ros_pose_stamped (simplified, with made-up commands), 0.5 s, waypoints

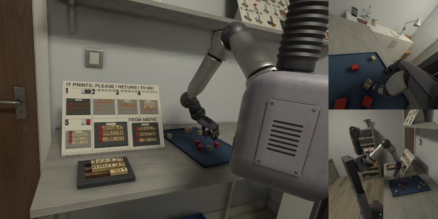R 279 -393 77, 0 -34 -94, -100 0 0, 15, tips 12 20 104, 13 59 105, 6 37 62, -8 34 56. Base. Camera 74 439 379, 46 -86 -23, -86 -49 10
pose: {position: {x: 0.2788, y: -0.3930, z: 0.0767}, orientation: {x: 0.697, y: -0.696, z: 0.123, w: 0.122}}
gripper: {position: 0.0154}
thumb: {thumb_x: 0.0124, thumb_y: 0.0199, thumb_z: 0.1042}
index: {index_x: 0.0126, index_y: 0.0589, index_z: 0.1051}
middle: {middle_x: 0.0056, middle_y: 0.0368, middle_z: 0.0619}
ring: {ring_x: -0.0081, ring_y: 0.0336, ring_z: 0.0557}
base: {forward: 0.0000, left: 0.0000, turn_left: 0.000}

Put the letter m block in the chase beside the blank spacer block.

pose: {position: {x: 0.2794, y: -0.4041, z: 0.0517}, orientation: {x: 0.693, y: -0.701, z: 0.118, w: 0.123}}
gripper: {position: 0.0177}
thumb: {thumb_x: 0.0124, thumb_y: 0.0179, thumb_z: 0.1042}
index: {index_x: 0.0126, index_y: 0.0593, index_z: 0.1051}
middle: {middle_x: 0.0047, middle_y: 0.0369, middle_z: 0.0617}
ring: {ring_x: -0.0081, ring_y: 0.0334, ring_z: 0.0549}
